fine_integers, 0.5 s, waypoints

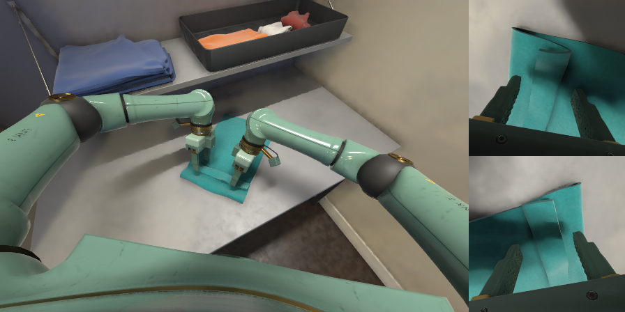R 402 39 41, -33 25 -91, -88 25 39, 63. L 440 178 39, -40 4 -92, 88 -26 -39, 62. Base. Head 9 56. Camera 135 11 564, 55 8 -83, 15 -99 0
40232,3916,4134,17418,-23838,-6120,6304,44006,17768,3946,-22507,-17170,4287,6247,0,0,0,1502,9794

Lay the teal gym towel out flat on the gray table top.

38326,4471,4238,18455,-24969,-3869,9507,42069,18404,4096,-23970,-18144,2725,9549,-3,6,0,1493,9779
